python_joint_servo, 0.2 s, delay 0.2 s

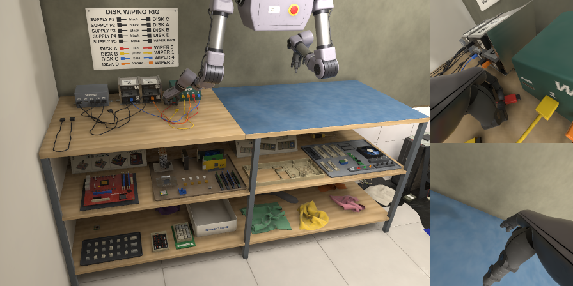R joints -27 6 134 -9 -72 24, 321 -321 187, 0 0 -100, 94 -34 0, 96, tips 15 -12 123, 26 105 124, 5 106 125, -16 106 122, -40 102 103. L joints -19 10 87 -29 -52 93, 330 418 -3, 16 -7 -98, -34 -94 1, 0, tips 16 -37 108, 21 -54 110, 5 -44 74, -11 -40 66, -27 -38 60. Torso joints 664. Base. Camera -1477 660 736, 85 -24 -47, -25 -97 3
right.servo_j([-0.468, 0.106, 2.334, -0.162, -1.265, 0.424])
right.gripper.move(0.096)
right.move_thumb(0.015, -0.012, 0.123)
right.move_index(0.026, 0.105, 0.124)
right.move_middle(0.005, 0.106, 0.125)
right.move_ring(-0.016, 0.106, 0.122)
right.move_little(-0.040, 0.102, 0.103)
left.servo_j([-0.325, 0.173, 1.510, -0.513, -0.913, 1.626])
left.gripper.move(0.000)
left.move_thumb(0.016, -0.037, 0.108)
left.move_index(0.021, -0.054, 0.110)
left.move_middle(0.005, -0.044, 0.074)
left.move_ring(-0.011, -0.040, 0.066)
left.move_little(-0.027, -0.038, 0.060)
torso.move(0.664)
base.move(0.000, 0.000, 0.000)

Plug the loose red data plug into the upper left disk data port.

left.move_thumb(0.016, -0.042, 0.108)
left.move_index(0.021, -0.047, 0.109)
left.move_ring(-0.012, -0.040, 0.065)
